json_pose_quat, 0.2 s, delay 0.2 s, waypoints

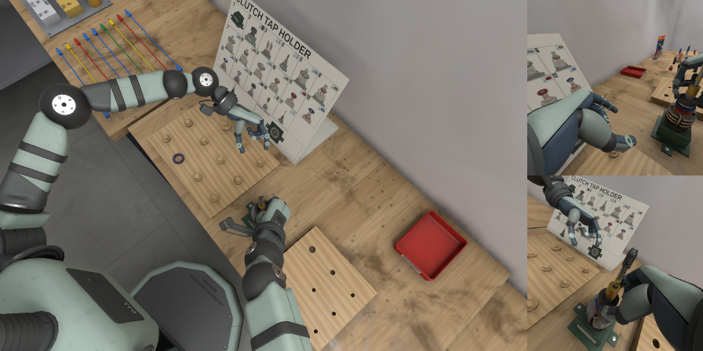R 469 -108 134, 2 48 -88, 100 -5 0, 16, tips 11 19 104, 12 60 105, 5 37 56, -8 34 50. L 582 14 137, -48 -52 -70, -73 68 0, 31, tips 13 -9 104, 13 -70 105, 6 -36 62, -8 -34 56. Base. Camera 325 -253 847, 28 26 -93, 63 -77 -3
{"right": {"position": [0.469, -0.108, 0.134], "rotation": [0.172, -0.701, -0.669, -0.179], "gripper": 0.016, "thumb": [0.011, 0.019, 0.104], "index": [0.012, 0.060, 0.105], "middle": [0.005, 0.037, 0.056], "ring": [-0.008, 0.034, 0.050]}, "left": {"position": [0.582, 0.014, 0.137], "rotation": [0.354, 0.369, -0.845, 0.156], "gripper": 0.031, "thumb": [0.013, -0.009, 0.104], "index": [0.013, -0.070, 0.105], "middle": [0.006, -0.036, 0.062], "ring": [-0.008, -0.034, 0.056]}, "base": [0.000, 0.000, 0.000]}

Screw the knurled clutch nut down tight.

{"right": {"position": [0.469, -0.106, 0.135], "rotation": [0.106, -0.877, -0.412, -0.222], "gripper": 0.002, "thumb": [0.015, 0.038, 0.099], "index": [0.015, 0.039, 0.099], "middle": [0.005, 0.037, 0.054], "ring": [-0.008, 0.034, 0.049]}, "left": {"position": [0.582, 0.015, 0.137], "rotation": [0.352, 0.368, -0.846, 0.158], "gripper": 0.032, "thumb": [0.013, -0.008, 0.104], "index": [0.012, -0.071, 0.105]}, "base": [0.000, -0.001, 0.000]}
